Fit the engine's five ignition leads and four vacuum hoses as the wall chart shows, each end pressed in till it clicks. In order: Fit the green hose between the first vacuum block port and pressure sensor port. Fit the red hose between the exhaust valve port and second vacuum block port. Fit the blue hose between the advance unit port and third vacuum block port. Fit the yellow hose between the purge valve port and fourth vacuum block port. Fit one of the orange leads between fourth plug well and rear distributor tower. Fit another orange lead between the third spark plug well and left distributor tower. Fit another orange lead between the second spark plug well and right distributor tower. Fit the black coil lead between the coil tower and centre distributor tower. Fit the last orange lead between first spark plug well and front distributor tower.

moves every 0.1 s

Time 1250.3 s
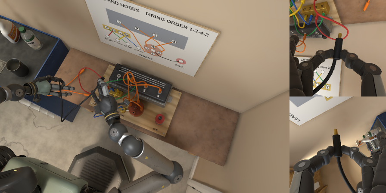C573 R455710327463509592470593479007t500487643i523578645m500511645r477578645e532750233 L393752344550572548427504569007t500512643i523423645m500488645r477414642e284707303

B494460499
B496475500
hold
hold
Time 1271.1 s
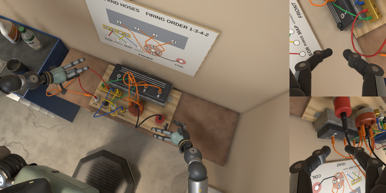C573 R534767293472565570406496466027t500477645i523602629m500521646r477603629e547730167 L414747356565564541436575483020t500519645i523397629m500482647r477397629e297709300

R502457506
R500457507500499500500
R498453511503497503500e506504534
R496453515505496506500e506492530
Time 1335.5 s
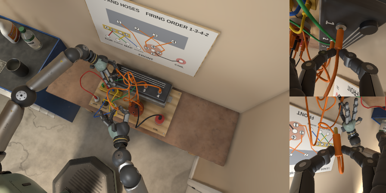C573 R469735305487534593409533475007t500487644i523577646m500512645r477578645e508744178 L458781372568571482519506598003t500511646i523406636m500490648r477410639e363722317

Lt500485493i500507504m500524488r500503502
Lt500489495i500506503m500518492
L500501498t500492497i500502501m500513495r500499499
L502502498i500497498r500496497
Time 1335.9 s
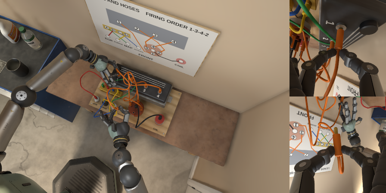C573 R469735305487534593409533475007t500487644i523577646m500512645r477578645e508744178 L458781372569571482519506598004t500512646i523414641m500491648r477413641e363722317

L501506497i500494496r500495496
L499511498i500493496r500494496
L497516498i500494496r500495496
L497520498r500496497
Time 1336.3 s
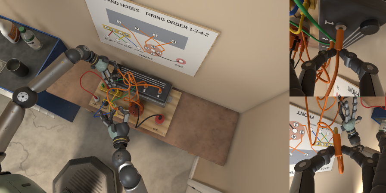C573 R468734304487534593409533475007t500487644i523577646m500512645r477578645e508744178 L459781372569570483520505598004t500512646i523406636m500490648r477407637e364723317

L497521499i500498498r500497498
Li500498499r500497498
Li500498499
hold
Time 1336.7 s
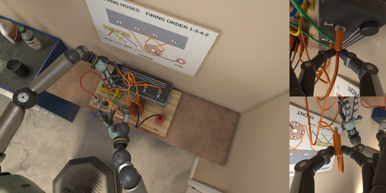C573 R469735304487534593409533475007t500487644i523577646m500512645r477578645e508744179 L459782372570569483520504598004t500511646i523403634m500490647r477404634e364724316

L498514498
L499508497
L499506497
L499506497i500500499
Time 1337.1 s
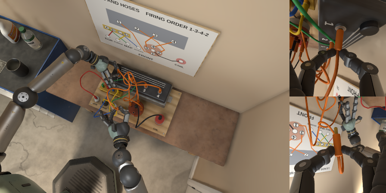C573 R469735305487534593409533475007t500487644i523577646m500512645r477578645e508744179 L459782372569570483520505598004t500511646i523403634m500490647r477403634e364723316

hold
hold
L499502498
L499500498i500499500
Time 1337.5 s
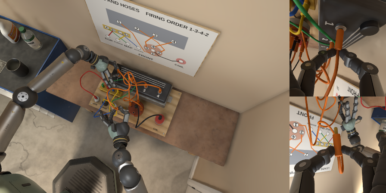C573 R469735305487534593409533475007t500487644i523577646m500512645r477578645e508744179 L459781372569570482519505598004t500512646i523403633m500490648r477403634e364723316

L498504498
L498510497
L497517497
L497523498
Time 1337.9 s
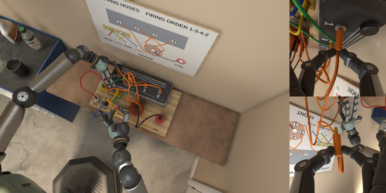C573 R468734304487534593409533475007t500487644i523577646m500512645r477578645e508743178 L459782372569570483520505598004t500512646i523402633m500490647r477403634e364723317

L498524498
L498523498
hold
L499518497
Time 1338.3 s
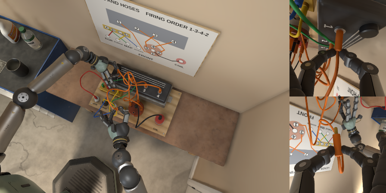C573 R468734304487534593409533475007t500487644i523577646m500512645r477578645e508744179 L459783372570569483520504598004t500511645i523403634m500490647r477403634e364724317

L499510497
L500503497
L500502497
hold
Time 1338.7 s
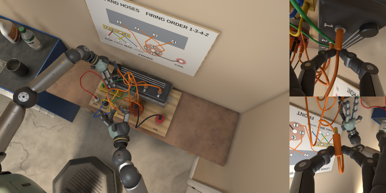C573 R469735305487534593409533475007t500487644i523577646m500512645r477578645e508744179 L459783372569570482519505598004t500511646i523403634m500490647r477403634e364723316

hold
hold
Lt500492497
Lt500495497m500510496r500499499
Lt500502498i500497498m500500498r500496497
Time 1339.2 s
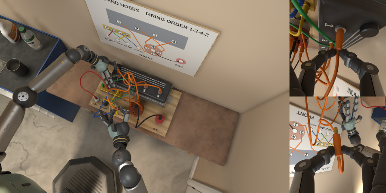C573 R469735305487534593409533475007t500487644i523577646m500512645r477578645e508744178 L459782372569571482519505598004t500512646i523403634m500491647r477403634e364723317

Lt500509499i500495496m500491499r500495496
Lt500510500i500495496m500488500r500495496
L499502498t500511500m500487500
Lt500508500m500493500
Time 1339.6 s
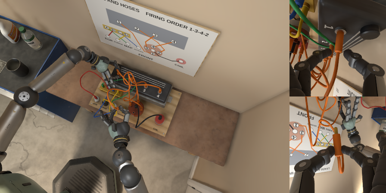C573 R469735305487534593409533475007t500487644i523577646m500512645r477578645e508744178 L459784372568571482520506598024t500522645i523398630m500480646r477398630e364724316

Lt500503500m500498500
L497498498
L488495500t500499500
L476490504
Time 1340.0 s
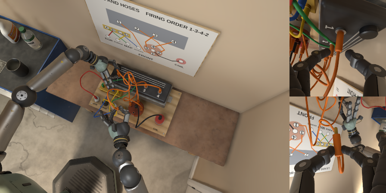C573 R469735305487534593409533475007t500487644i523577646m500512645r477578645e508743178 L456782372568571482519506598027t500523645i523398630m500479647r477398629e362723317

R498502500500505502500 L472475505
R496506500499514506500 L477458503
R496512500498519508500 L483447499
R497517500498520508500 L486443497
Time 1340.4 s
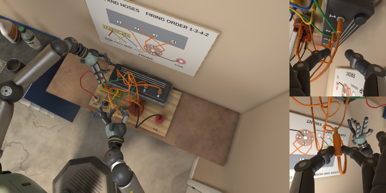C573 R468739305503535593403524494007t500487644i523577646m500512645r477578645e507744182 L447764374569571483519505598027t500523645i523398630m500479647r477398629e353713319

R497522501498520508500 L477450491500500499500
R497523502499520508500 L464462484500499497500
R495523503499520508500e489496535 L451476478499499496500
R494524503498520508500e490484539 L446488474499499496500
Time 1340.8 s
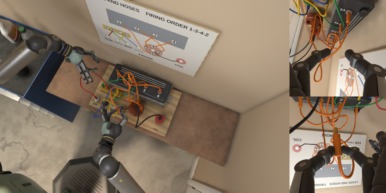C573 R468749306526539588403513522007t500487644i523577646m500512645r477578645e504744195 L431749367572568484518505598027t500523645i523398630m500479647r477398629e330706321

R497522503498519507500e489474540 L451497475500500497500
R500519503498516506500e488460534 L460501479500500497500
R503519502498515507500e487439530 L468501481
R506521502498517508500e478423529 L471501482499500499500
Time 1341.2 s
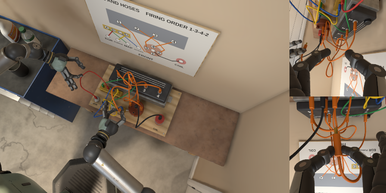C573 R468758308542544579411505545007t500487644i523577646m500512645r477578645e499726209 L414750359574565485517503598027t500523645i523398630m500479647r477398629e304711319

R508522502498519508500e467426532 L473500484
R510522502498520508500e460443533 L481500490500500499500
R511521503498520508500e463464529 L493500496
R515520503499513505500e477482517
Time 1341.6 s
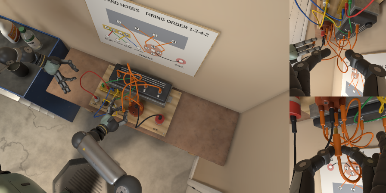C573 R472767310557550565426497568007t500487644i523577646m500512645r477578645e483701222 L407750356575564485517503599027t500523645i523398630m500479647r477398629e295714316

R517520503499505502500e492494505
R518520502e499498500
R516517503e504503498
R513513504e506508498
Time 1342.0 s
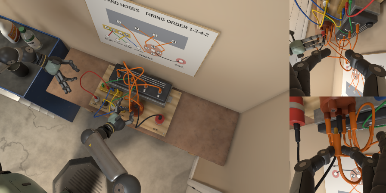C573 R480776312558551563428497569007t500487644i523577646m500512645r477578645e482699223 L408750356575564485517503598027t500523645i523398630m500479647r477398629e296714317

R510511503
R506506501
hold
hold
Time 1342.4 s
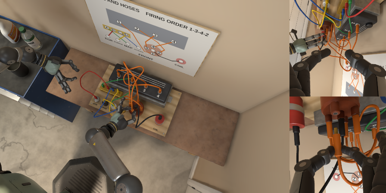C573 R482778313558551563428497569007t500487644i523577646m500512645r477578645e483701223 L408750356575564485517504598027t500523645i523398630m500479647r477398629e295714317

hold
R500499499
hold
hold
